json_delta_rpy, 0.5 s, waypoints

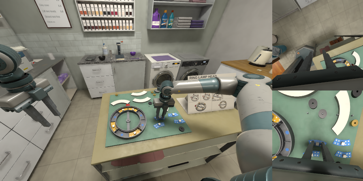R 507 -305 869, 0 0 -100, -18 -98 0, 32. L 471 272 1091, 0 0 -100, 94 -34 0, 44. Base. Camera 140 -23 1427, 78 -21 -60, -26 -97 0

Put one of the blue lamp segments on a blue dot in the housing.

{"right": {"position": {"x": -0.2, "y": 0.5, "z": 3.0}, "rotation": {"roll": 0.0, "pitch": -0.2, "yaw": 0.0}, "grip": 0.08}, "left": {"position": {"x": -0.1, "y": 0.5, "z": -0.1}}, "base": {"forward": 0.0, "left": 1.0, "turn_left": 0.0}}
